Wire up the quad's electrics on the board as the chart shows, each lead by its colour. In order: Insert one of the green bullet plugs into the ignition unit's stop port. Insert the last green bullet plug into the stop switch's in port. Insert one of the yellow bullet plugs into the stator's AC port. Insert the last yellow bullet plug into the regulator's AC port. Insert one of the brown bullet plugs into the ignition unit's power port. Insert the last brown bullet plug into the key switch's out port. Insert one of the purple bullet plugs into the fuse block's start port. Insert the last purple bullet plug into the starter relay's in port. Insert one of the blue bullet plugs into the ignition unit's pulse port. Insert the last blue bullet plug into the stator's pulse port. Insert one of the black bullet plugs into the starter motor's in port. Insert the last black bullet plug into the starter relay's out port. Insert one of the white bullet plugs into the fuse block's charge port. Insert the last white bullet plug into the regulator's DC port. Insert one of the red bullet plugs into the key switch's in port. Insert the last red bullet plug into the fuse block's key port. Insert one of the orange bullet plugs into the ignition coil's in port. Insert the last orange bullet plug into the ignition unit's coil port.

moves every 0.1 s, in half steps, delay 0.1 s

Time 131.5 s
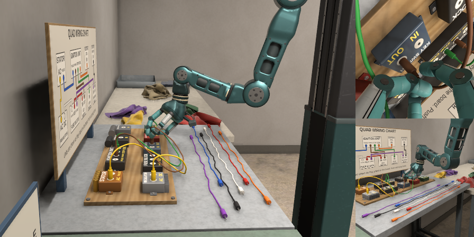C513 R480587546437568464441427466015t500515630i514508653m486508653e570548550

R559442532490500518500
R574432534484502521500t500500501
R585440513473510515500
R581458483466518505500t500499502
R562492449463526488500
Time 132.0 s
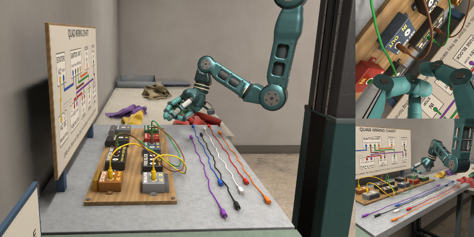C513 R497572552426553458450415481015t500515631i514508653m486508653e585550548

R542522423464528474500t500499502
R531536411465528464500
R530538413467526463500t500499502
R530534416468526461500t500500501
R530532416470526460500t500501497
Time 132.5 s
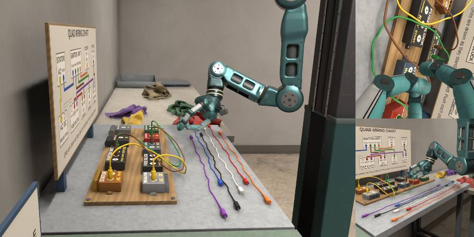C513 R508578532430559460431431521014t500513634i514508653m486508653e597550544

R530528416470526457500
R527524416470524457500
R522520417472524457500t500500499
R522518417472524457500t500500499
R521516418474524456500
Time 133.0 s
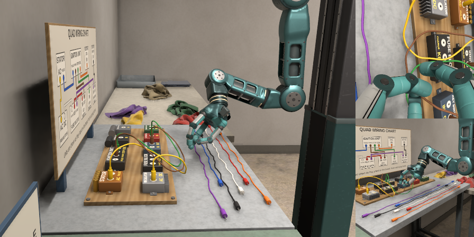C513 R515585510445572458420469552014t500515630i514508653m486508653e598550546

R521512418472524454500
R520508420474522453500t500500501
R518506418474522453500
R514502420477522453500
R513500421477522453500t500500501
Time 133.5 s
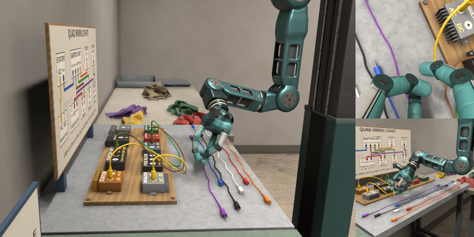C513 R522588488468580450430515570015t500515631i514508653m486508653e593550546

R513498421477522453500
R513496421478522452500t500499502
R511494422481522452500
R510494424481520452500t500499502
R510496429481520454500t500500501
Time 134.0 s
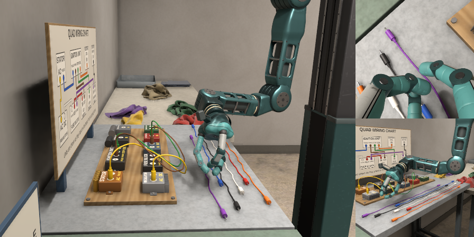C513 R526587468492579440460553575014t500514633i514508653m486508653e585550543

R507498435482518456500t500501498
R506514446486516463500t500501497
R505528459491512473500t500501497
R505524479495506486500
hold
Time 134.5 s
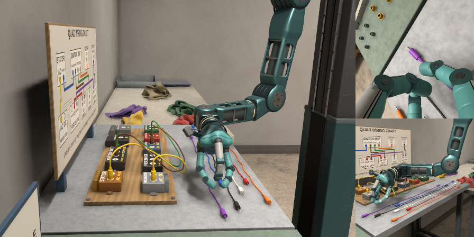C513 R528590453509572431490570571015t500515631i514508653m486508653e578549539

hold
hold
R499500501
R499502496t500500501
R502512476
R506522458t500499501
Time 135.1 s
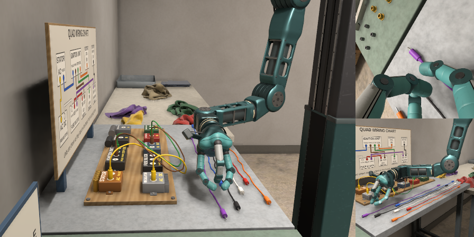C513 R529590453509571430491570570015t500515630i514508653m486508653e578549538

R506532452t500499501
R506538455t500499502
R503534469
R502526484t500500502
R501520496t500500501
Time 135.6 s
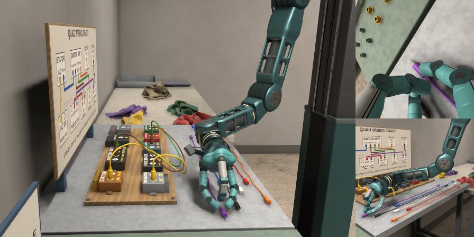C513 R530598442509571430491570570014t500514633i514508653m486508653e573547532

R501514499t500501498
R500508500t500501497
hold
Rt500500498
hold
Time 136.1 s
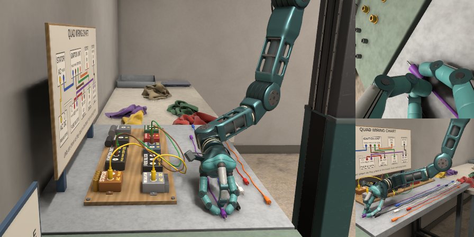C513 R530601441509571430491571570014t500515631i514508653m486508652e571547531

Ri491495497m510494497
Ri481489488m520489487
Rm518490488
Rt500500501i484491489m517491489
Rm516492489
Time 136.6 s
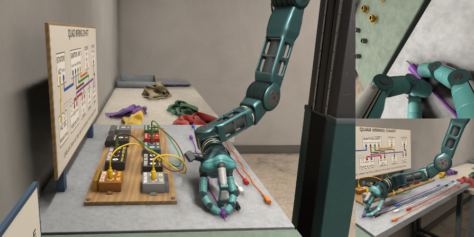C513 R530601441509571430491570570011t500515630i511507652m489506651e571547531

Rm516492490
Rt500499502m516492490
hold
hold
hold
R500476508
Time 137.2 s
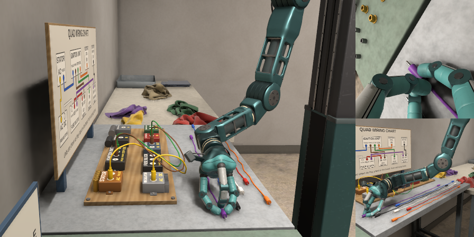C513 R530601441509571430491570570010t500514633i512507651m489506651e571547531

R495448518499498504500
R487424535498490516500
R479418553500480525500
R472430560501472535500
R469450560502468542500
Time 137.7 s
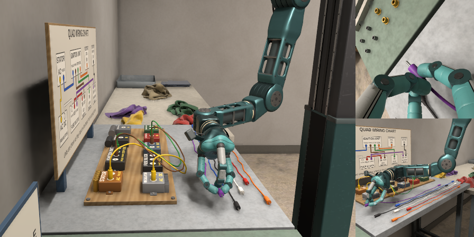C513 R528588448506571430479569569010t500514633i512507651m489506651e575548536

R467460557504466547500
R468462559505468548500
R469462566508468548500
R471464570511472548500
R468466573515476550500
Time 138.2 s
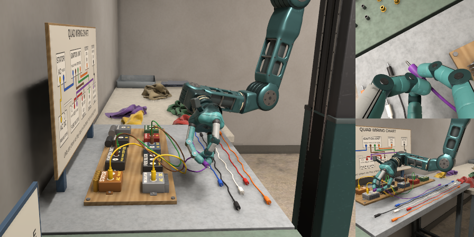C513 R519577465495575434436549559010t500514633i512507651m489506651e572548538

R468470570518480553500
R466472563522486551500
R464474555526494550500
R461474546529500550500
R460474539533504549500
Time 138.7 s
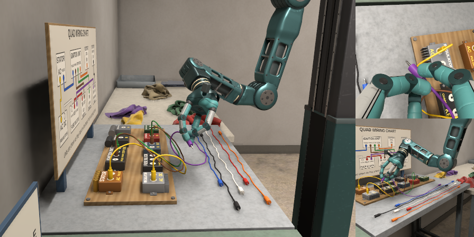C513 R511570481473577443415509553010t500514633i512507651m489506651e572548541

R457476533538508544500
R453478532538510542500
R453482535540512539500
R457488539545514535500
R463492542548516532500
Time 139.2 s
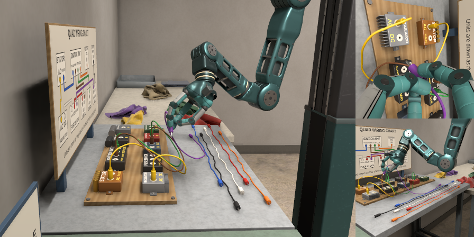C513 R498563493437572473427455551010t500514633i512507651m489506651e573548539

R468498545548516529500
R472502549549516528500
R478510552549518525500
R478528555548518515500
R478552552541516502500
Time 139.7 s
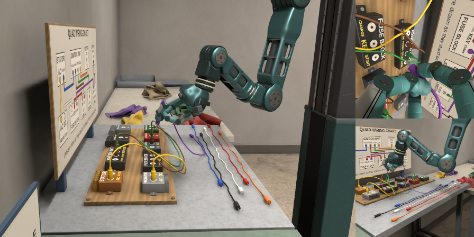C513 R489562506419557511449420532010t500514633i512507651m489506651e575548536

R478574538521510485500
R484584521502504470500
R489572511492500469500
R493554504490500476500
R497528503495500486500
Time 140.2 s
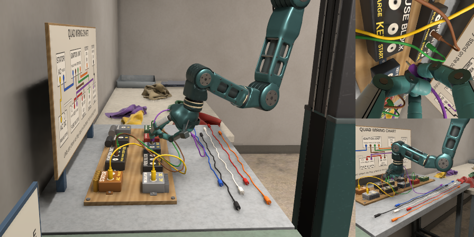C513 R484580515428564526440423523010t500514633i512507651m489506651e571547535

R500508500
hold
hold
R500500500
hold
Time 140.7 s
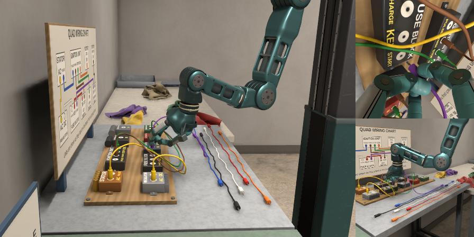C513 R484584515432569524435428524010t500514633i512507651m489506651e569547535

hold
hold
R500506500
R500514500
R500516500
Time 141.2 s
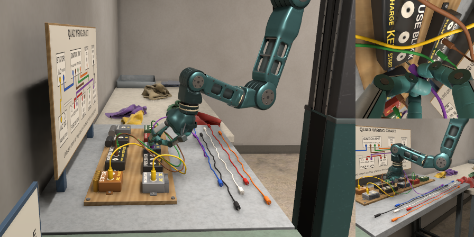C513 R484585515432569524435428524010t500514633i512507651m489506651e569547535

R500512500
R500508500
R501508499
R501510499
R500510500
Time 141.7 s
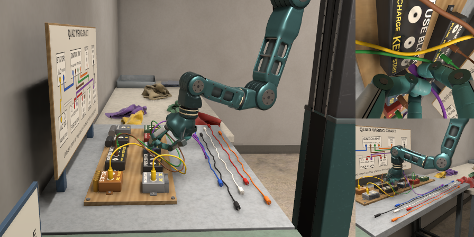C513 R484588515432569524435428524010t500514633i512507651m489506651e570547535

R500512500
R500514500
R500510500500500500500
hold
hold
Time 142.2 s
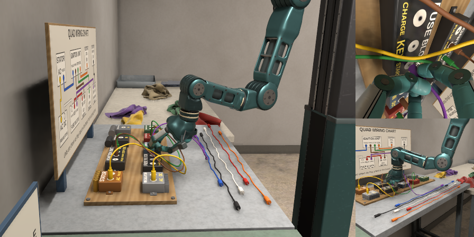C513 R484589515432569525436427525010t500514633i511507651m489506651e570547535

hold
Rt500501498i505503500m492505500
Ri508505500m490506499
Ri510506499m490506498
Ri506503500m495503500
Ri499499501m502499502
Ri496498502m505497503
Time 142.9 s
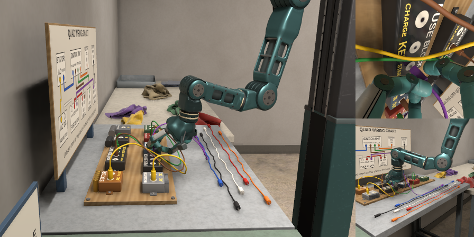C513 R484590515432569525435428524025t500515631i520512650m479512649e570547535

Rt500500501
Ri497498501
Rt500499501i498499500
Rt500499501
Rt500499502
Rt500500501
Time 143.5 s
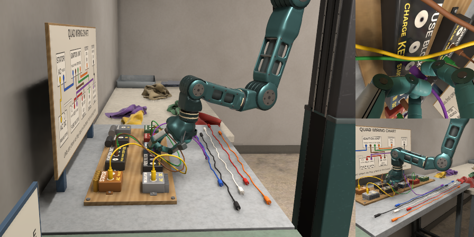C513 R484590515432569524435428524017t500514632i516509653m484509652e570547535

Rt500501496
R497490500t500498498
R497480500t500500496
R496478501501500501500t500501498
R494482503t500501499
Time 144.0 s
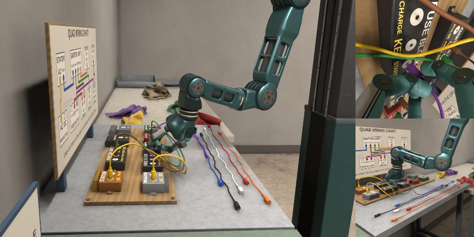C513 R484588514432569524435428524016t500514630i516509652m484509652e570547535

R496488501
R496492501t500500501
R499498501501500501500
Rt500500501
Rt500500501
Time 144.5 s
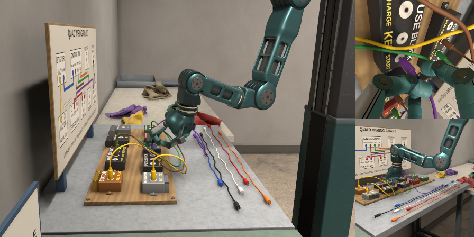C513 R483585515431568525436427524017t500515629i516509652m484509652e569547534

Rt500500502
hold
Rt500499502
R501500499t500499502
R504500499t500499502
Rt500499502
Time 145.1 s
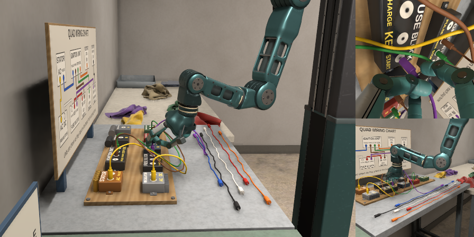C513 R483585515431568525436427524017t500515632i516509652m484509652e569547534

hold
Rt500501498
Rt500501497
Ri488493498m510494499
Ri483490492m517490492
Ri485491492m516491492
Ri484491488m518490487
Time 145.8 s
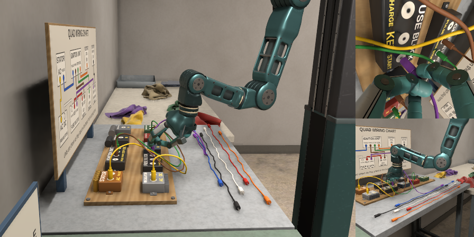C513 R483585515431568525436427524007t500515630i508505651m490506652e569547534

Ri481489486m519489486
Ri481489486m519489486
Rt500500501
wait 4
R497504500
R493508501
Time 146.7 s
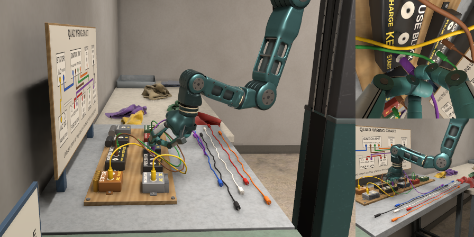C513 R483585515431568525436427524006t500516630i507504650m491505651e569547534

R496514501
R499520501
R501526501500500497500
R501530501
R500530503
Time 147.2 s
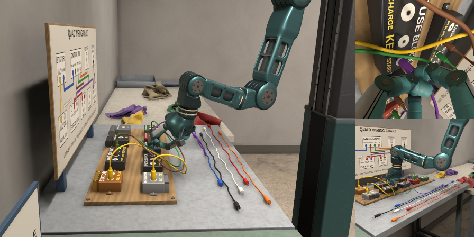C513 R483587515430567525437426524006t500515631i507504650m491505650e569547534

R501536501
Rt500499500
R501526501
R501510501
R501494501
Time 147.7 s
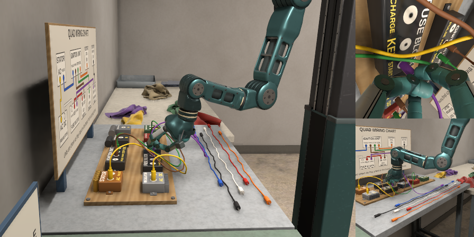C513 R482588515430566525438425524006t500516629i507504649m491505650e569547534

R501492501t500499502
hold
hold
hold
hold
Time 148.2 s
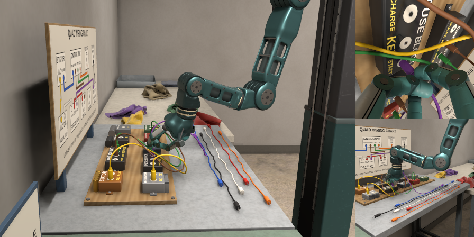C513 R482587515431568525436427524007t500516629i507504650m491505650e569547534

Rt500498504i510506499m492505499
Rt500498503m490506499
Rt500499500i510506499m490506499
Ri506503501m495503501
Rt500501498i500500503m502499503
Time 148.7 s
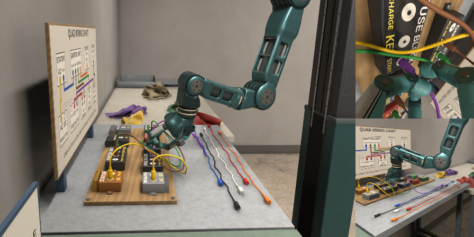C513 R482587515431568525436427524018t500514632i515509648m483510649e569547534

Ri497498503m504498502
Rm504497502
Ri498499501
Ri499499501
hold
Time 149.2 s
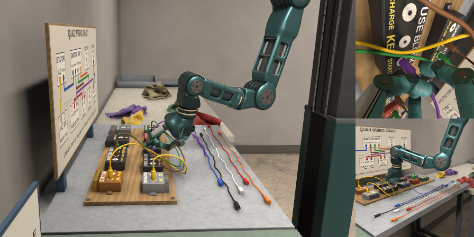C513 R483587515431568525436427524016t500515630i515508652m485509652e569547534

hold
R516484493503500506500t500500501
R537464486504500513500
R561444480508500520500t500500501
R574430479514498526500t500499501
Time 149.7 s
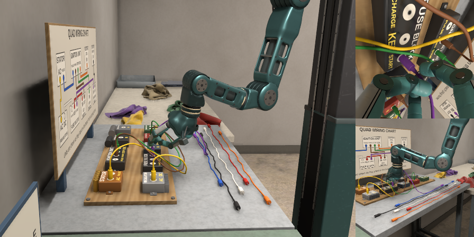C513 R486583514429565526439424523015t500515631i514508653m486508653e572548535

R572430491521490527500t500499502
R542456503517490517500t500499502
R514484506508496506500
Rt500501497
hold
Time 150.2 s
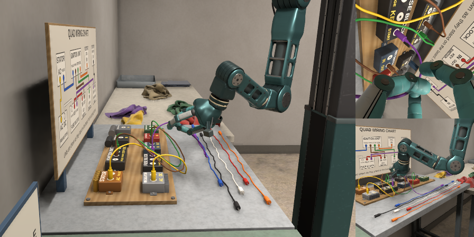C513 R499570512418549529452413510014t500513634i514508653m486508653e583550539

R500500500
R501498504503498500500t500500499
R504494516511492500500
R505492526517488500500
R504492530518486499500
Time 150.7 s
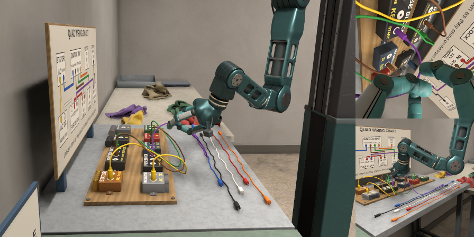C513 R499570513417548529451413506015t500515630i514508653m486508653e584550539

R504492530521486499500
R502490528521486499500t500500501
R501492535524484496500
R492496555533478491500t500500501
R486502572540472484500t500500501
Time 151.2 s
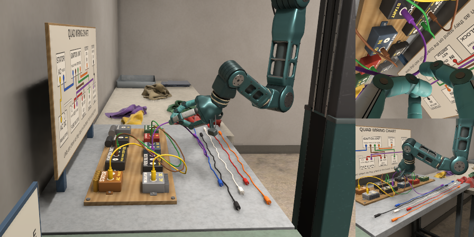C513 R500567521414544526451415483015t500515631i514508653m486508653e587550543

R486502578540472478500t500499502
R490500576540472475500
R496500571541474474500t500499502
R500502566541476471500t500500501
R505504562540476467500t500501497
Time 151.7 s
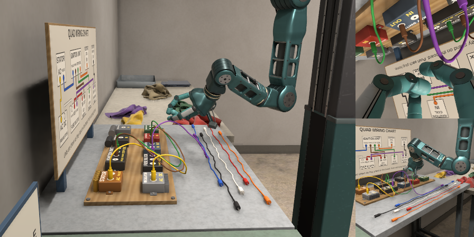C513 R497567538417551522446435447014t500514633i514508653m486508653e590550545

R508508560539478465500
R510514557536480462500
R515516555536482462500t500500499
R520520553535482461500
R525522551536484460500
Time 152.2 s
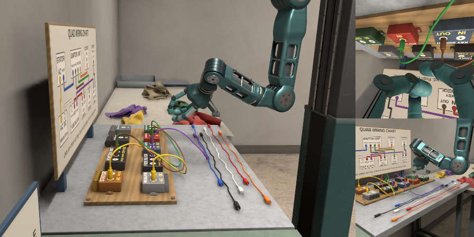C513 R500570556432568527446479418015t500515630i514508653m486508653e588550545

R527522551535484458500
R527522551533484459500
R532522553533484459500t500500501
R532520553535484458500
R533518551533484457500t500500501
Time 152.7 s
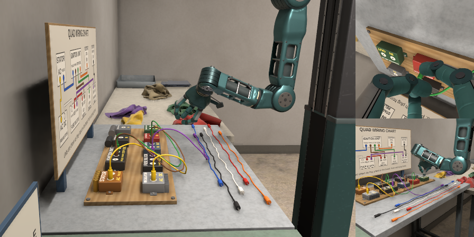C513 R507577570455579541460523411015t500515630i514508653m486508653e589550545

R533518551532484458500t500500501
R533516551532484458500t500500502
R533516549532484458500t500499502
R530518546530486459500t500499502
R529524541526488464500t500499500
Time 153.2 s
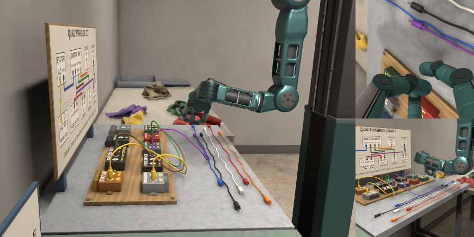C513 R516580583476578557486556418015t500514633i514508653m486508653e592550546

R524536533519490471500t500501497
R515538521514492480500
R507524510
Rt500500499
R500500500500500500500
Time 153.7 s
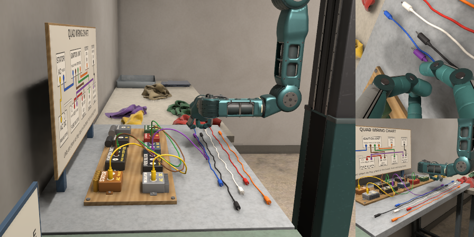C513 R522588592490571570510571430015t500515631i514508653m486508653e595550546

hold
R498504507
R497514525500498500500
R497526542500496500500t500500501
R495534547500494500500
R497536540t500500501
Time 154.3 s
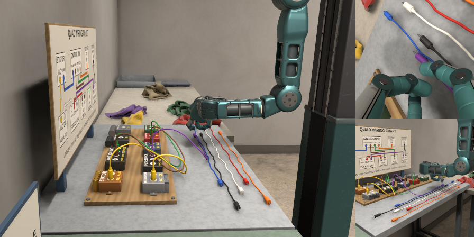C513 R522591597489571570511571430015t500515630i514508653m486508653e595550546

R497532525t500500501
R498526513t500499502
R499518504
R496512499t500499502
R489506497t500500501
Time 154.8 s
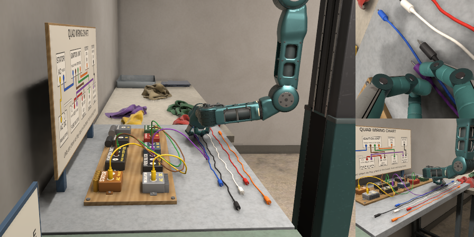C513 R521599603488571570512571431014t500514633i514508653m486508653e593550546

R480502497t500501497
R476500495
R476500495
R482500495t500500499
R490500498
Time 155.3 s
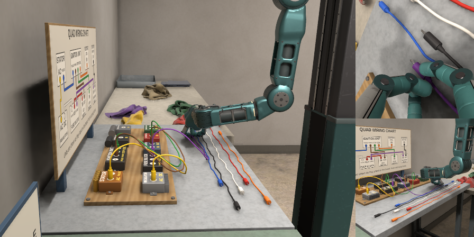C513 R516600602488570570512571431015t500515631i514508653m486508653e588550546

R500502500
R507506502
R507510502
R504512501t500500501
hold
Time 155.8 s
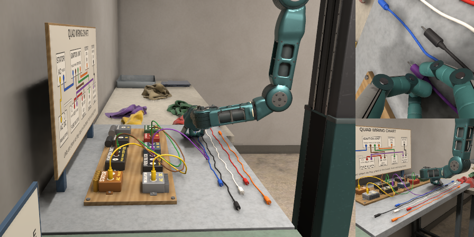C513 R516601602488570570512571431015t500515630i514508653m486508653e587550546

Rt500500501
Rt500500501
hold
Rt500499502i486492493m515492493
Rt500499502i481489487m520488487
Ri482490488m518490488
Rt500501498i483491489m516491489
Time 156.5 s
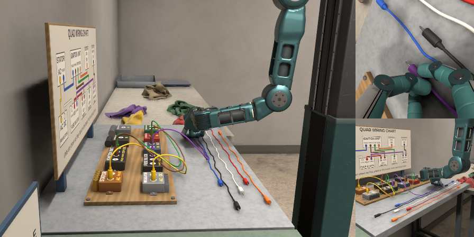C513 R516601602488570570512571431010t500514633i511507651m489506651e587550546

Rt500501497
Ri484491490
hold
hold
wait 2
R502476493499500501500
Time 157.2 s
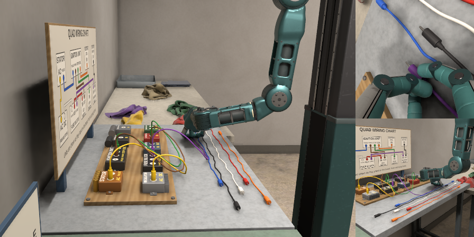C513 R516601602488571570512571431011t500515630i511507651m489506651e587550546

R504452487499504504500
R513436490498512513500
R518438499497524525500
R521456513497532534500
R519480526498538538500
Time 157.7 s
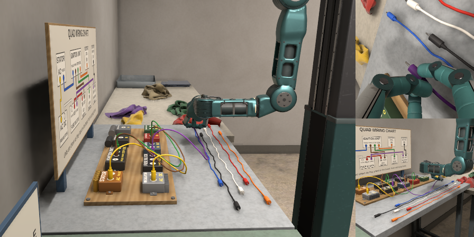C513 R519589600487571570495570428011t500515630i511507651m489506651e591550546

R516496534498540541500
R515500538498540541500
R512500538498540538500
R508500537499540537500
R504500538499542537500
